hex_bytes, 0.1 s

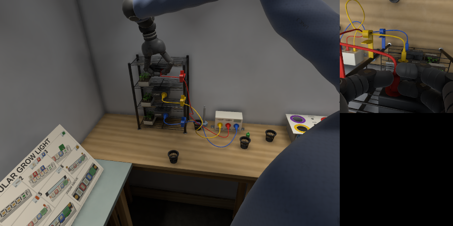R -65 437 1012, 19 98 4, -96 17 20, 4, tips 0 -16 159, 15 8 160, -15 13 161. Base. Camera 820, -3 55 84, 100 5 0

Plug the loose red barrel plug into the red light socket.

800800800800800800FFF80074D8668008B384080089A840800800800
